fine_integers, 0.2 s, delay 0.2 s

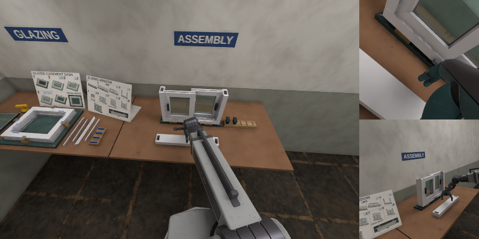R 602 176 81, -15 -1 -99, 99 5 -15, 89, tips 15 -5 122, 24 99 120, 6 100 123, -9 31 78, -19 33 71. Base. Head 5 48. Camera 32 178 873, 67 6 -74, 9 -100 0
60177,17584,8111,-20965,-22026,1678,8949,1474,-479,12166,2371,9947,12045,602,9993,12310,-856,3127,7820,-1851,3261,7062,0,0,0,852,8378

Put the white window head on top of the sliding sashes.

59907,17267,6991,-21198,-21534,1720,8946,1479,-504,12154,2369,9932,12018,679,10014,12292,-794,3142,7794,-1820,3279,7095,20,2,-4,845,8374
